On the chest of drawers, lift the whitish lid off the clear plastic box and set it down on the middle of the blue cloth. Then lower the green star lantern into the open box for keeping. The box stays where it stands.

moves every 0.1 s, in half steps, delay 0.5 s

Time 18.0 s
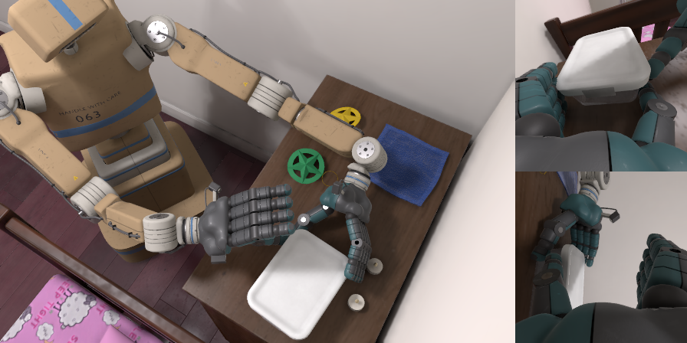C561 R499741345600503505503400498156t500407682i543593684m514593684r486593684l457593684e373780383 L524767337453531417419523554148t500585682i543411683m514411683r486411683l457411683e493758447

hold
Rt500498498
Rt500498498
Rt500497498
Rt500497498
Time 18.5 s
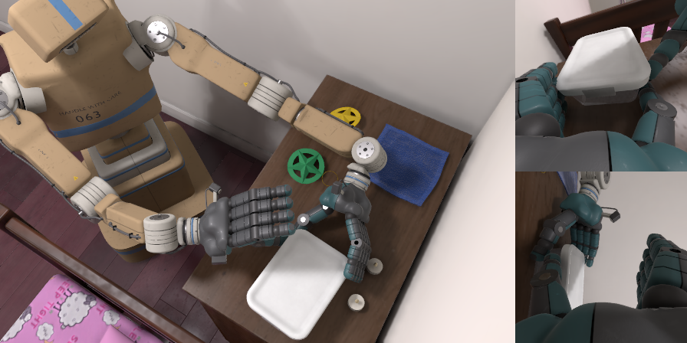C561 R500741345600503505503400499156t500404680i543593684m514593684r486593684l457593684e373780383 L523767337453531417419523554148t500586682i543411683m514411683r486411683l457411683e493759448

hold
R497496503
hold
hold
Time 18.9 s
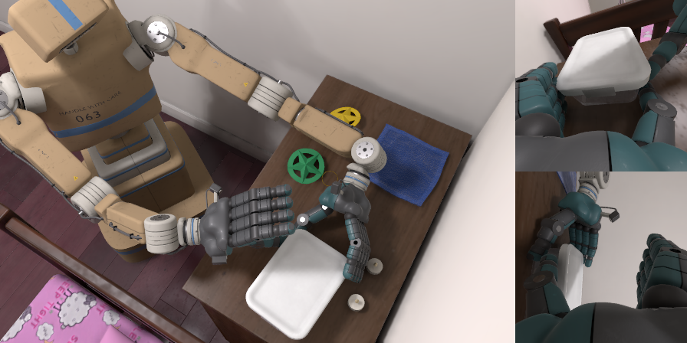C561 R500741345600501505501400500156t500401677i543593684m514593684r486593684l457593684e373780383 L523767337453531417419523555148t500586682i543411683m514411683r486411683l457411683e493759448

R499490504
R503484503
R505480503
R502480501t500499499
R501476504t500499499
R501474504t500499499
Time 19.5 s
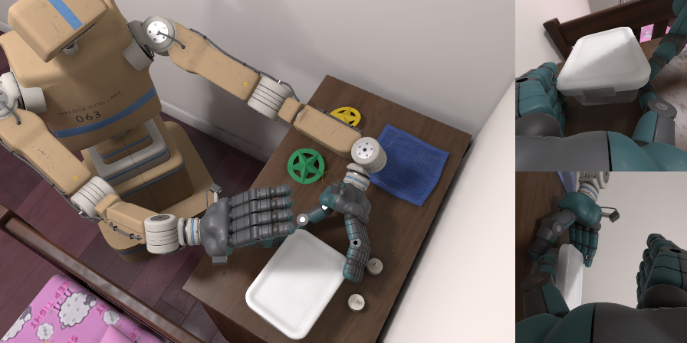C561 R500741345600501505501400500156t500398676i543593684m514593684r486593684l457593684e373780383 L523767337453531418420523555148t500586682i543411683m514411683r486411683l457411683e493759448

R501474504t500500499
R501474504
R501474504
R501476504
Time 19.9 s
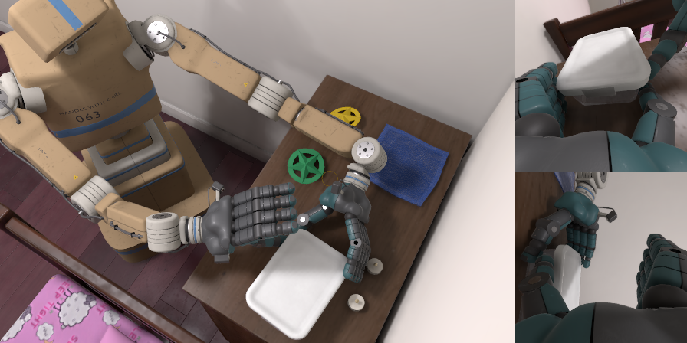C561 R501739345600502505502400499156t500394673i543593684m514593684r486593684l457593684e374777383 L523767337453531418420523555148t500586682i543411683m514411683r486411683l457411683e493759448

R501480502
hold
hold
hold
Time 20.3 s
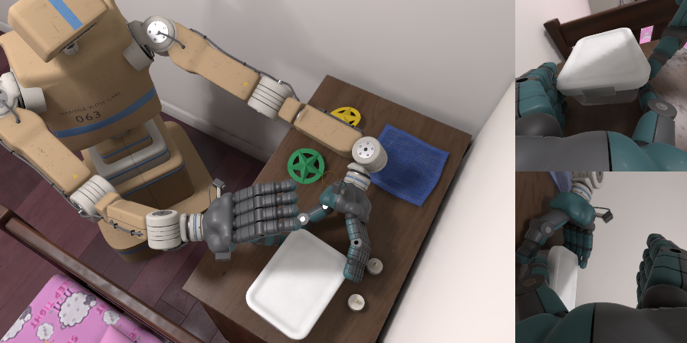C561 R502735345600502505502400499156t500385667i543593684m514593684r486593684l457593684e375775382 L523766337452531418419522555148t500586682i543411683m514411683r486411683l457411683e493758447

R501482504
R504476505
R505472505
R507474504
R509482502
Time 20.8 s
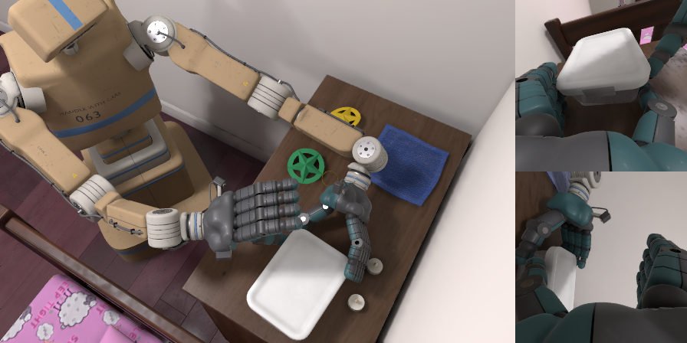C561 R503734345600503505503400498156t500383665i543593684m514593684r486593684l457593684e376773381 L523766337452531418419521555148t500586682i543411683m514411683r486411683l457411683e493758447

R509480502
hold
R502492501
hold
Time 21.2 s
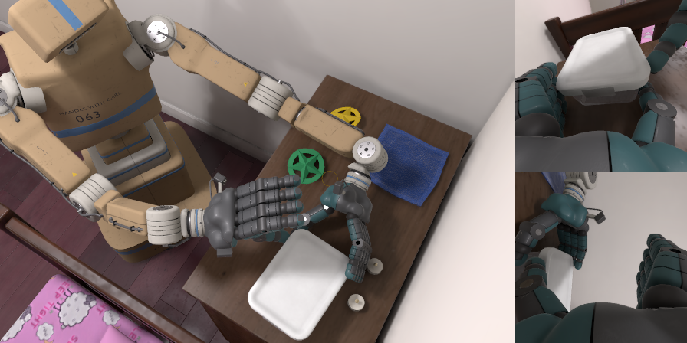C561 R504731346600504505504400498156t500383665i543593684m514593684r486593684l457593684e376770381 L524766337453531417419521554148t500585682i543411683m514411683r486411683l457411683e493758447

hold
hold
Rt500508505i500505498m500505498r500505498l500505498
Rt500502501i500514492m500514492r500514492l500514492
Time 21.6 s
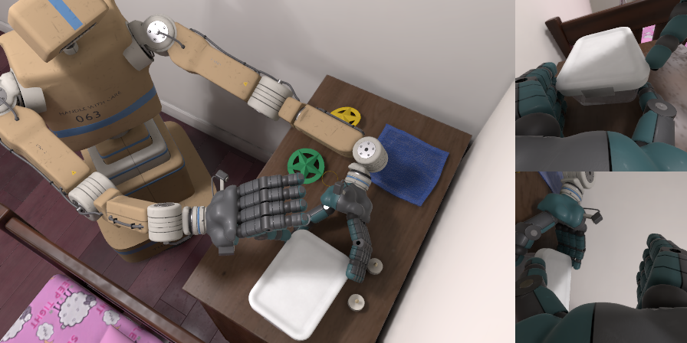C561 R505729346600505505506400497156t500383665i543593684m514593684r486593684l457593684e377767380 L524766337453531417419521554148t500585682i543410682m514410682r486410683l457410683e493758447

Rt500497498i500517490m500517490r500517490l500517490
Rt500495497i500522486m500522486r500522486l500522486
Rt500497498i500517488m500517488r500517488l500517488
hold
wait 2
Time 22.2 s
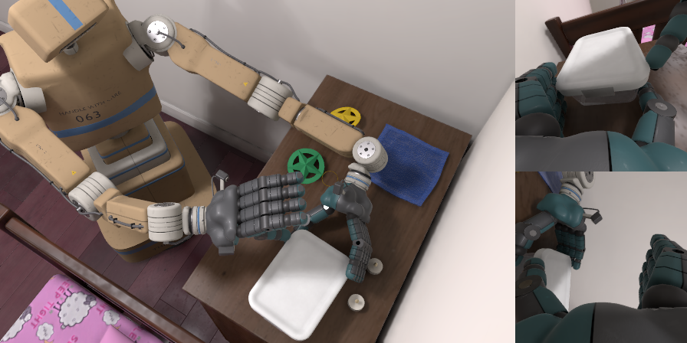C561 R505728346600505505505400497156t500381663i543601679m514601679r486601679l457601679e377767380 L524767337453531417419521554148t500585682i543410683m514410682r486410683l457410683e493758447

R481502505494498487500
R463506510495496481500
R457514510496496478500t500501501
R459518509498494480500 L491494507
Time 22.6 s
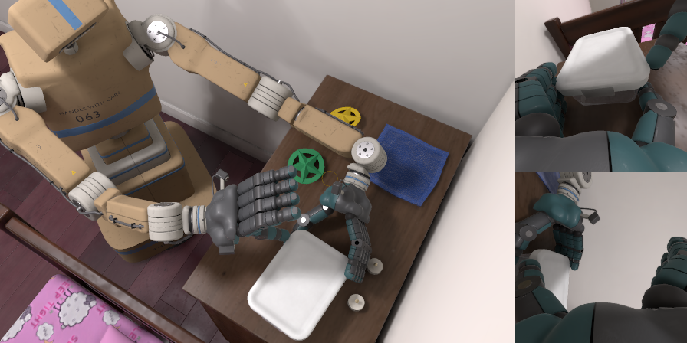C561 R505728346600504505504400497156t500376660i543621666m514621666r486621666l457621666e378767380 L523767336453531417419523554148t500585682i543410683m514410682r486411683l457411683e493759448

R469524507501494481500
R478528502501494483500
R485526498501496487500
R491520496501496489500
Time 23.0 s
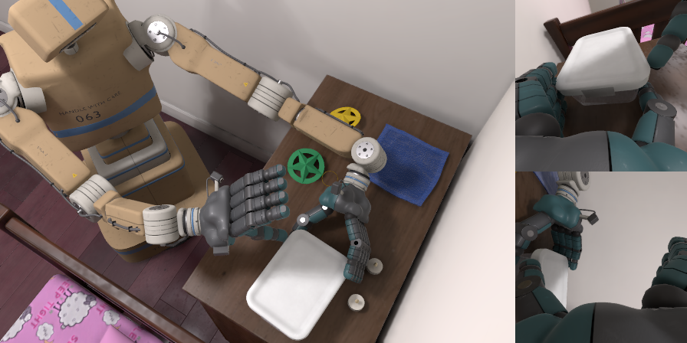C561 R501728347600496506497400499156t500376660i543621666m514621666r486621666l457621666e376772381 L523767337453531417419523555148t500585682i543411683m514411683r486411683l457411683e493759448

R496510495502496491500
R502506493500496492500
R505500495500498494500
R503498495501498496500
